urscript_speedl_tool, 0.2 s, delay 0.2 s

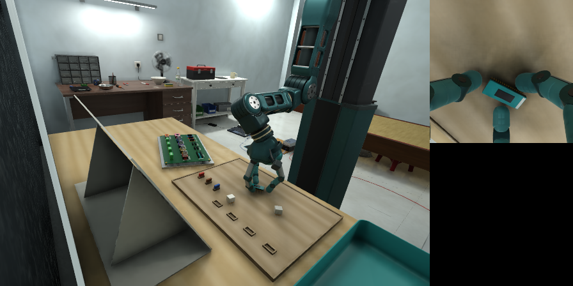R 160 375 570, 0 100 0, -92 0 39, 38, tips 0 -31 153, 22 13 152, -22 13 152. Base. Camera 400, 3 39 92, 100 -7 0

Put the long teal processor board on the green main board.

speedl(in_tool([0.000, 0.000, 0.000, 0.00, 0.00, 0.00]), a=5)
rq_move(220)
set_thumb([0.000, 0.040, 0.000])
set_index([-0.039, -0.025, 0.000])
set_middle([0.045, -0.023, 0.000])
set_base([0.000, 0.000, 0.00])
